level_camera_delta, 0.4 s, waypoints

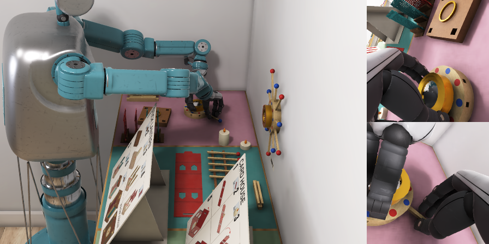R 126 1043 1752, 3 100 5, 71 -5 70, 13, tips 15 32 125, 21 61 126, 5 61 126. L 66 1028 1808, 22 97 -13, 48 1 88, 63, tips 15 -8 125, 21 -86 125, 4 -86 125. Base. Camera 1067, 1 52 85, 100 -1 0

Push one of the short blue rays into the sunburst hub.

R537489472495496504507t500496499i500505499m499503499 L500509500501499500486t502479498i500514499m500507499 B500500500
